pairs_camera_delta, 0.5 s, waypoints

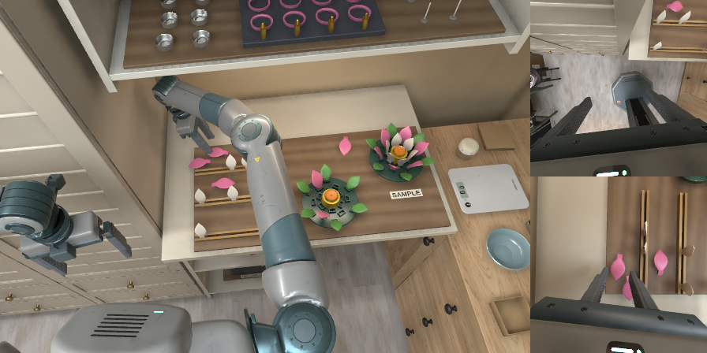R -185 -111 1284, 32 50 81, -3 86 -52, 49. L -366 179 838, 4 50 86, 96 -24 10, 128. Base. Camera 1120, -4 -50 -86

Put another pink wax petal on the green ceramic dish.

R: position x=+17 y=+24 z=+42 rotation rx=+1.0 ry=+0.7 rz=+0.5 | L: position x=+1 y=+0 z=+0 | base forward=+0 left=+0 turn_left=+0.0
